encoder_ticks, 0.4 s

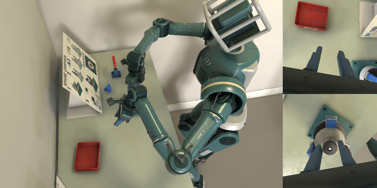R joints 88 2 -84 81 -93 96 100, 442 66 1008, 1 -1 -100, -38 -93 0, 37. L joints 64 63 -51 119 -116 95 56, 478 300 1054, 44 7 -89, 16 -99 0, 36. Torso joints 423. Base. Camera 249 908 2006, 12 -63 -77, -98 -18 -1
3048,2074,1091,2967,985,3136,3189,37,2778,2761,1469,3404,729,3131,2689,36,423,0,0,2048

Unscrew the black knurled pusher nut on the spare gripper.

3048,2074,1092,2966,985,3137,3230,17,2778,2761,1470,3404,729,3131,2689,36,423,0,0,2048
